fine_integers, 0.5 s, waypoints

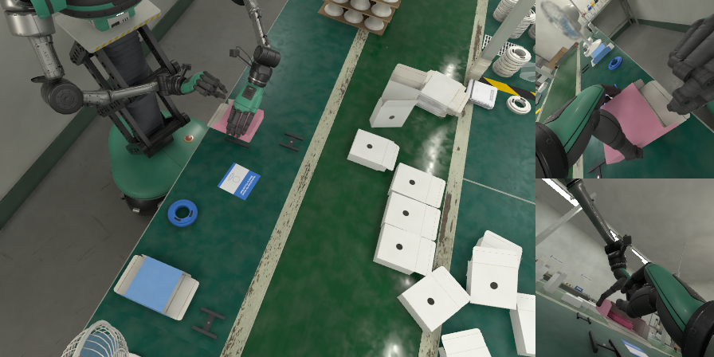R 412 90 118, 90 32 -28, 27 9 96, 4, tips 15 33 124, 16 60 125, 6 44 75, -9 40 66, -21 39 60. L 513 72 86, -3 -6 -100, -24 97 -5, 96, tips 15 16 120, 21 -113 121, 4 -110 123, -12 -107 121, -28 -104 102. Base. Camera 1061 -484 1039, -30 41 -86, 74 67 6
41220,9007,11840,11978,16997,12744,417,1513,3299,12442,1561,6042,12488,588,4390,7471,-949,4016,6618,-2076,3889,5969,51299,7170,8601,3725,-30769,848,9600,1488,1606,12022,2103,-11293,12078,447,-10952,12286,-1243,-10701,12149,-2767,-10416,10232,0,0,0

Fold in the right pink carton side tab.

40807,11822,6965,11365,16119,13477,709,1540,3082,12442,1526,6299,12503,570,4383,7396,-1019,4014,6612,-2127,3931,5916,51299,7203,8605,3724,-30769,858,9600,1261,1110,12126,2089,-10586,12359,508,-10800,12363,-1177,-10105,12288,-2774,-10406,10245,-4,8,0
